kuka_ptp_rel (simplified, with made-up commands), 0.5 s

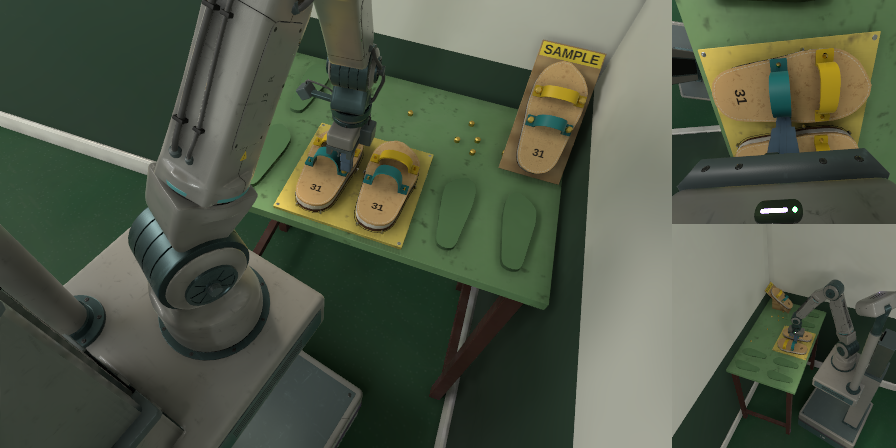R joints 21 23 23 131 -19 29 -85, 430 -2 56, 0 0 -100, 98 22 0, 0. Torso joints 480. Base. Camera -94 -294 700, 50 29 -82, 55 -84 3

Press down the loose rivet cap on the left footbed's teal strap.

PTP_REL {A1 2.11, A2 -2.96, A3 2.28, A4 -0.52, A5 2.28, A6 2.91, A7 -2.19}
GRIP(0.2)
